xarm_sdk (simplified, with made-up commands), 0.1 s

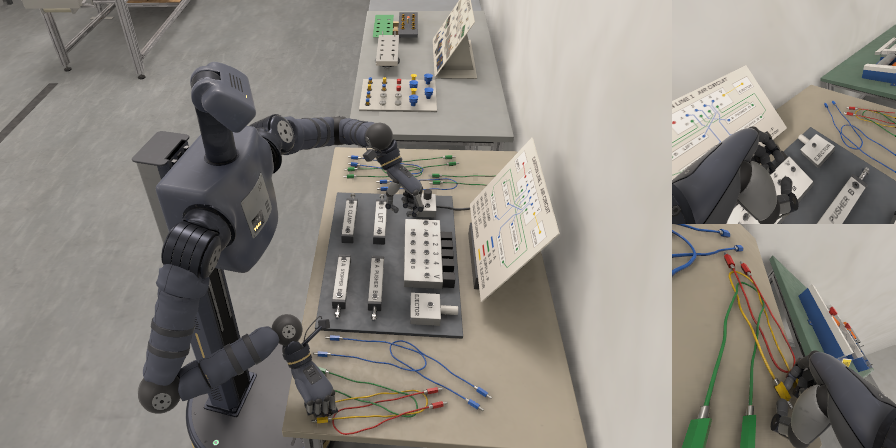R 348 -280 -1, -1 -19 -98, 86 -50 9, 6, tips 18 31 107, 18 60 109, 6 44 74, -10 40 66, -21 39 59. L 441 201 241, -6 -34 -94, -98 17 0, 11, tips 17 -28 106, 18 -66 108, 6 -44 74, -10 -40 66, -21 -39 60. Base. Camera 649 -961 1250, -24 71 -66, 96 29 -4
right.set_servo_cartesian([347.7, -279.5, -1.4, 174.9, 9.8, 58.7])
right.set_gripper_position(50)
right.move_thumb(17.6, 31.5, 106.7)
right.move_index(18.1, 60.4, 108.6)
right.move_middle(6.5, 43.8, 74.0)
right.move_ring(-9.9, 40.0, 65.8)
right.move_little(-21.5, 39.2, 59.4)
left.set_servo_cartesian([440.9, 200.9, 241.1, 179.8, -20.0, -99.9])
left.set_gripper_position(101)
left.move_thumb(17.4, -28.4, 106.3)
left.move_index(17.6, -65.9, 107.6)
left.move_middle(6.3, -43.6, 74.1)
left.move_ring(-9.9, -40.2, 66.2)
left.move_little(-21.2, -39.2, 59.8)
base.move(0.0, 0.0, 0.0)

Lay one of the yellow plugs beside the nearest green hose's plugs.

right.set_servo_cartesian([347.6, -279.5, -1.8, 174.9, 9.8, 58.7])
right.set_gripper_position(0)
right.move_thumb(18.1, 35.8, 104.1)
right.move_index(19.1, 54.9, 104.9)
right.move_middle(6.5, 43.8, 71.5)
right.move_ring(-9.9, 40.5, 63.3)
right.move_little(-21.0, 39.2, 56.9)
left.set_servo_cartesian([441.0, 201.0, 241.0, 179.8, -20.0, -99.9])
left.set_gripper_position(102)
left.move_thumb(17.4, -27.8, 106.1)
left.move_index(17.5, -65.9, 107.6)
left.move_middle(6.3, -43.4, 74.8)
left.move_ring(-9.9, -40.0, 66.6)
left.move_little(-20.9, -39.2, 60.4)
